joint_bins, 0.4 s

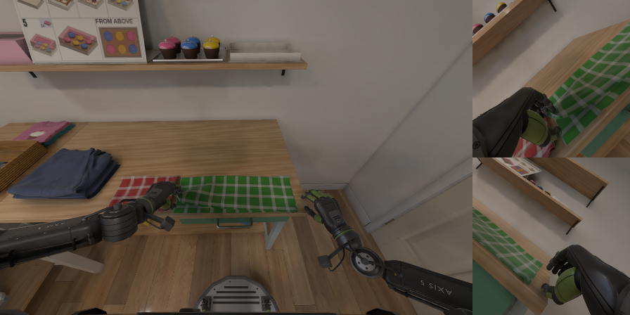R joints -10 75 -46 124 -76 -43 129, 389 -260 893, 68 20 -70, 67 20 71, 27, tips 15 25 124, 21 68 125, 4 68 125, -12 68 122, -28 70 109. L joints 51 74 -87 137 1 -53 82, 396 224 906, 27 -5 -96, -94 19 -28, 29, tips 15 -24 125, 21 -69 126, 4 -69 126, -12 -70 122, -27 -71 109. Torso joints 460. Base. Head 0 46. Camera 102 0 1431, 70 0 -72, 0 -100 0

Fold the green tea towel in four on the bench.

123 141 129 129 122 123 143 74 128 128 128 128 128 128 128 128 128 128 128 128 128 128 128 134 135 132 136 141 127 121 78 128 128 128 128 129 128 128 128 128 128 128 128 128 128 128 128 128 128 128 128 128
